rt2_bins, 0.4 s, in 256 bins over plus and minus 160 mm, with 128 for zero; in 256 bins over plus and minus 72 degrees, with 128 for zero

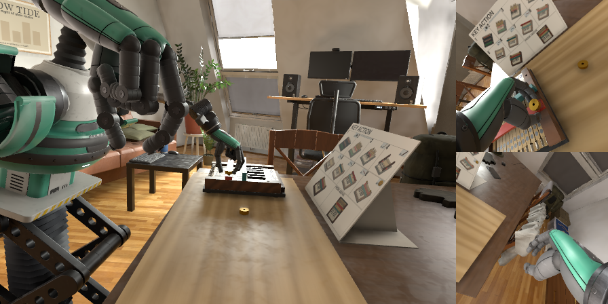R 419 -383 304, 1 0 -100, 100 -1 1, 22, tips 15 28 124, 24 65 125, 6 65 125, -10 40 66, -22 39 59. L 426 314 94, 0 0 -100, -100 -6 0, 30, tips 15 -24 125, 24 -69 125, 7 -69 125, -10 -43 56, -22 -42 51. Base. Camera 545 -659 352, -12 97 -20, 99 14 5

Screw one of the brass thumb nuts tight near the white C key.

0 128 128 128 128 128 128 196 128 128 128 128 128 128 128 128 128 128 128 128 128 128 128 128 128 129 127 128 188 176 128 128 128 128 128 128 128 128 128 128 130 130 128 130 130 128 128 128
